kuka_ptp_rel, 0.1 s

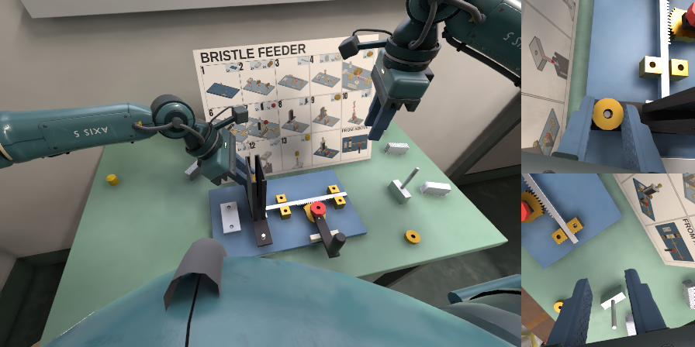R joints 81 65 -64 114 -86 108 -21, 400 -301 981, 0 0 -100, 94 -34 0, 32. L joints 86 24 -99 98 -78 49 -31, 423 -58 863, -7 -57 -82, -99 13 0, 27. Torso joints 333. Base. Head -12 50. Camera 105 -16 1257, 63 -13 -77, -21 -98 0

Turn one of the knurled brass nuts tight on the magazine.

L: PTP_REL {A1 -1.01, A2 -1.99, A3 1.54, A4 -4.28, A5 3.21, A6 5.08, A7 -9.62}
L: GRIP(0.0)
